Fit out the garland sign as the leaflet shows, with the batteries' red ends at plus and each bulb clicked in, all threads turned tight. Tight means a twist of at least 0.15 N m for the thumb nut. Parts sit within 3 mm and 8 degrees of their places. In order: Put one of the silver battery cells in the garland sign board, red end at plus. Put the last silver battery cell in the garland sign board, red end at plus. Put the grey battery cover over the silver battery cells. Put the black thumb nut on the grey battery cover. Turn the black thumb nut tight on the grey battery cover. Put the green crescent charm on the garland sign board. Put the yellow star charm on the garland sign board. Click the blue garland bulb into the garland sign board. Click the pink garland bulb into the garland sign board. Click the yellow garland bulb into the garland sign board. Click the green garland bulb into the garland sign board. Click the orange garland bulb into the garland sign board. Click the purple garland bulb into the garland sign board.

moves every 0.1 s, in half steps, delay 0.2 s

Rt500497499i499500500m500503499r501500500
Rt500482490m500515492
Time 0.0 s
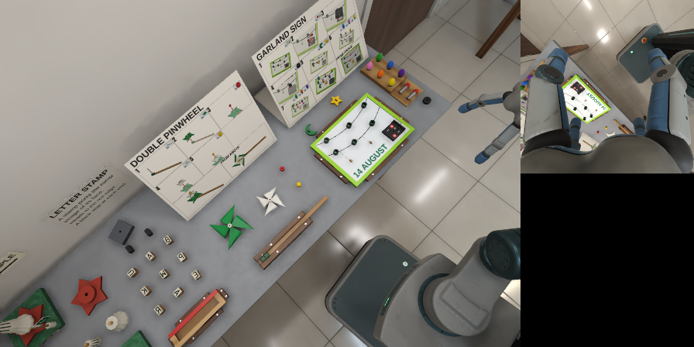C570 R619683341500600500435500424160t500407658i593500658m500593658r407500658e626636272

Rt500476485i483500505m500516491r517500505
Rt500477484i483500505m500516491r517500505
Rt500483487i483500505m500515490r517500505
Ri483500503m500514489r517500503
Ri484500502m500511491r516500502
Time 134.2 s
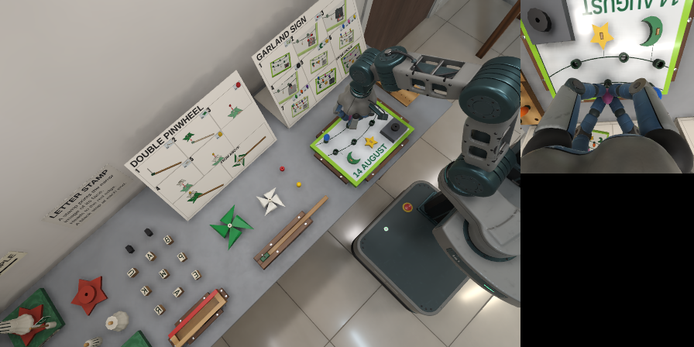C570 R545740385500600500401500512013t500484656i516500656m500516657r484500656e593642342

R495510497
R496516498
R498518499
R500520500
R501522498
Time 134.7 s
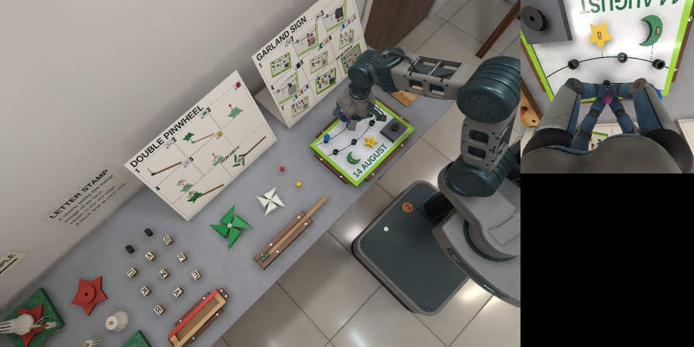C570 R545743384500600500401500512013t500484656i516500656m500516657r484500656e592643343

R501520498
R501516498
R500520500
R500522500
hold
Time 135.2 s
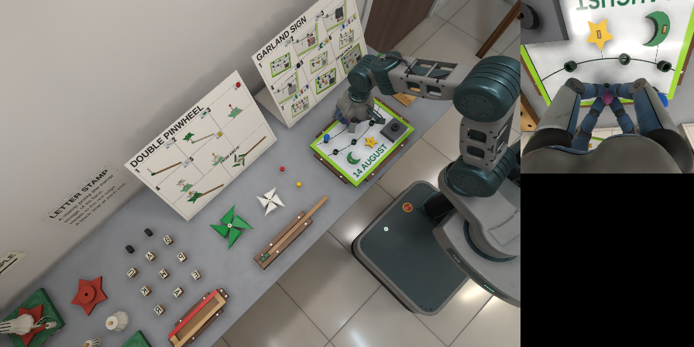C570 R545746385500600501401500512013t500484656i516500656m500516657r484500656e591643344

hold
R499512497
R499504497
R499500497
R501496498
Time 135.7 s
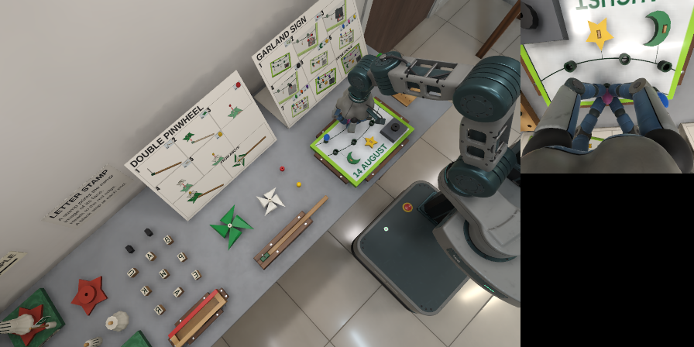C570 R545746385500600501401500512013t500484656i516500656m500516657r484500656e591644343

R501494498
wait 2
R500496500
hold
R500492500
R500488500
hold
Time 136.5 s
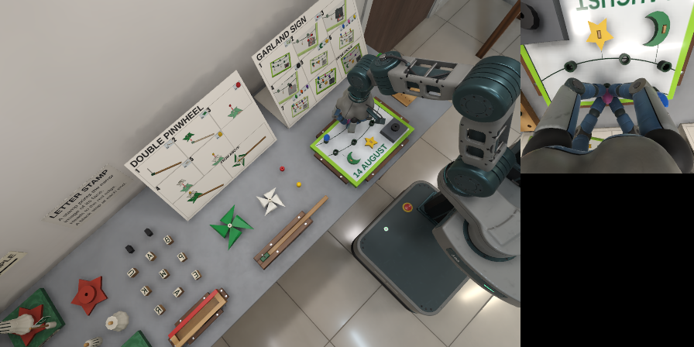C570 R545746384500600500401500512013t500484656i516500656m500516657r484500656e591643343

R498492499
hold
hold
R499502502t500515492i476500485m500475485r524500485
R500508500t500505498i491500496m500491496r509500496
R500506500t500499500i501500500m500501500r499500500
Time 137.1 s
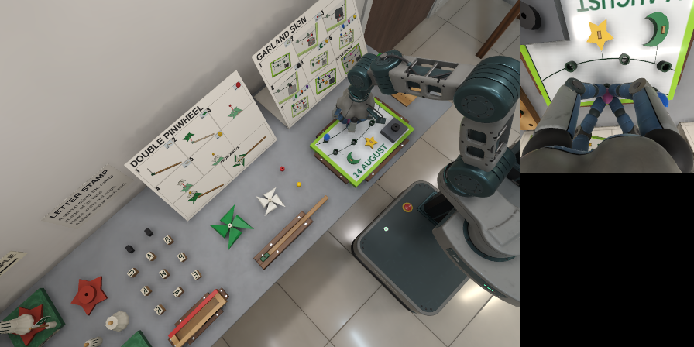C570 R545745384500600500401500512013t500484656i517500656m500516657r484500656e591643343

Rt500497500i503500500m500503500r497500500
R500488500t500495499i505500499m500505499r495500499
R502470501t500490500i510500500m500511500r490500500
R512452511t500492501
R529442526i506500501m500506501r494500501
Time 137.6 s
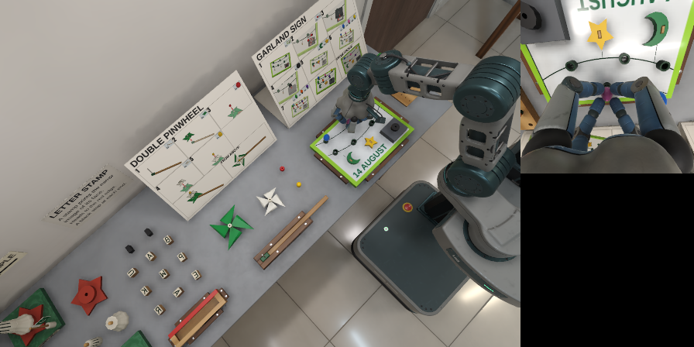C570 R545743385500600500401500512026t500477656i523500656m500522657r478500656e592643342

R555452551
R574468570
R584484582
R585494583
R585502583e539510547
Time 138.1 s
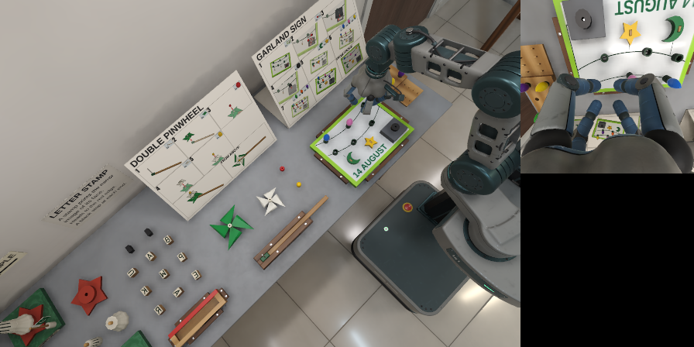C570 R560732399500600500401500512037t500472657i528500657m500528658r472500657e602641346

R586510581e538514552
R583524579
R573540572
R548554547
R525560522
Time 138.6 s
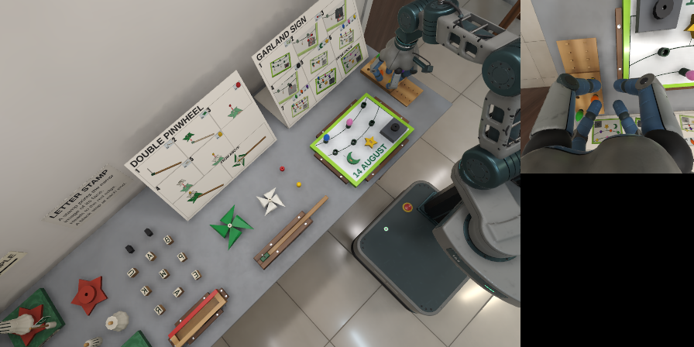C570 R582737421500600500401500512037t500472657i528500657m500528658r472500657e610646360

R506552505
R500536500
R501518498
hold
R498500499
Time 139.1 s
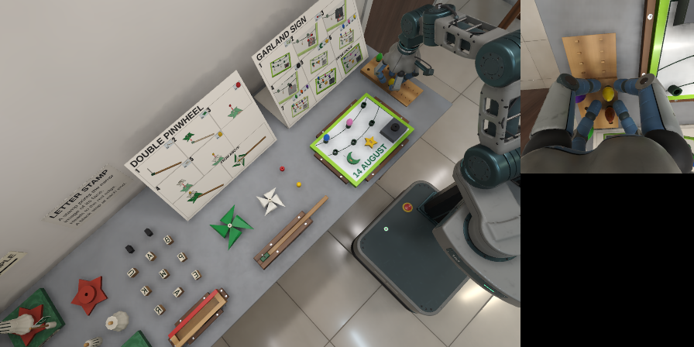C570 R585749424500600500401500512037t500472657i528500657m500528658r472500657e610649365

hold
hold
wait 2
R499500497
hold
R498500499
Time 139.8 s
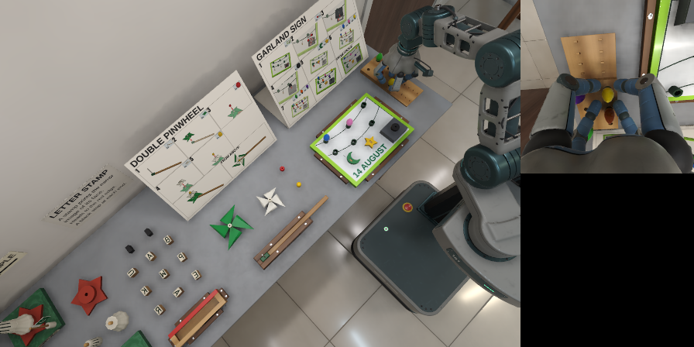C570 R585749424500600500401500512037t500472657i528500657m500528658r472500657e610649365

hold
hold
Rt500505501i495500501m500494500r505500501
Rt500511501i489500501m500488500r511500501
Rt500511500i488500500m500487500r512500500
Rt500503498i495500498m500496498r505500498
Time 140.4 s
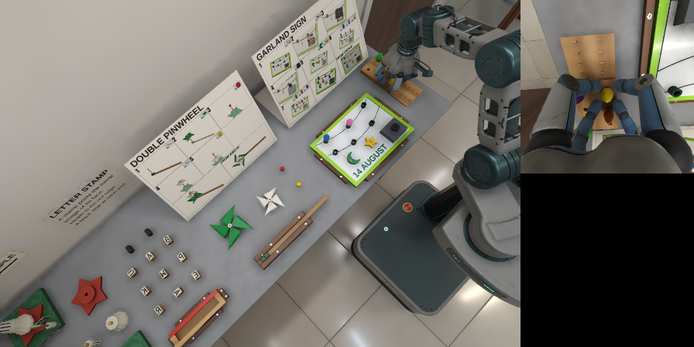C570 R585749424500600500401500512027t500477658i524500658m500523658r476500658e610649365

Rt500510495i485500492m500485492r515500492
Rt500518490i473500484m500473484r526500484
R500496500t500523487i466500478m500467478r533500478
R500484500
R497472496t500519489i471500481m500471481r528500482
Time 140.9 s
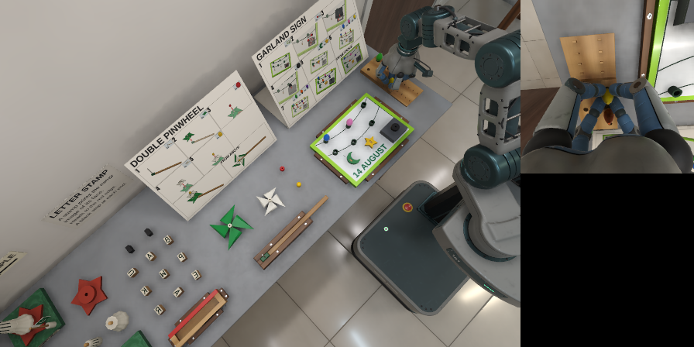C570 R585748424500600500401500512014t500484656i517500656m500516656r484500656e610649365

R489458490t500514493i477500487m500477487r522500488
R474452480
R445464458r522500487
R421484439
R413498434
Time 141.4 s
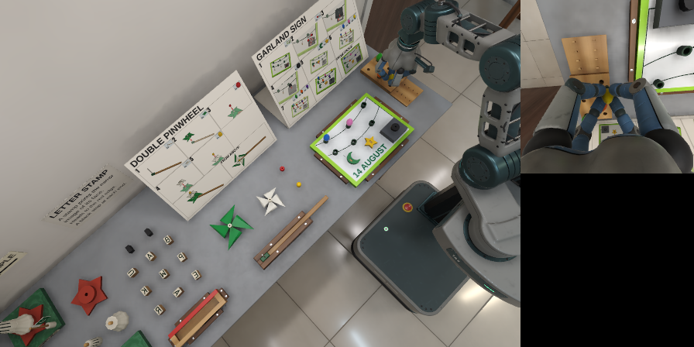C570 R579739419500600500401500512014t500483656i517500657m500517657r484500657e608646359

R420504438t500517491i474500484m500473484r525500484
R439508452t500519489i471500481m500470481r529500481e475498483
R460510468t500518490i472500483m500472482r527500483
R482508486t500516492i475500485m500475485r524500486
R494504495t500514492i477500486m500477486r522500487
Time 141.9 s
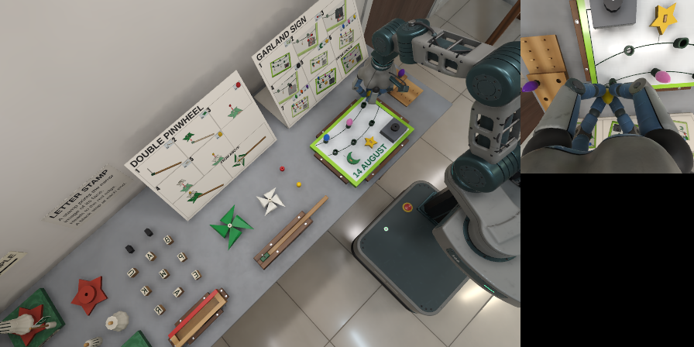C570 R560740404500600501401500512014t500484656i517500657m500516657r484500656e600644352

hold
hold
R500504500
R498510499
R498516499
